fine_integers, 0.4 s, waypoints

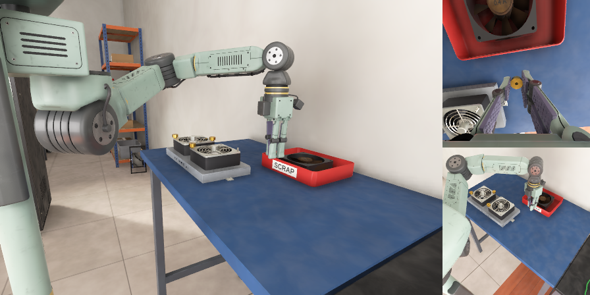R 658 -170 87, 0 -1 -100, -39 -92 1, 20. Base. Camera 95 -542 255, 68 70 -24, 72 -69 1
65779,-16991,8692,30735,-6206,55,2021,0,0,0

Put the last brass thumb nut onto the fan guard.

64794,-13402,12170,30488,7438,100,1065,-2,18,-1
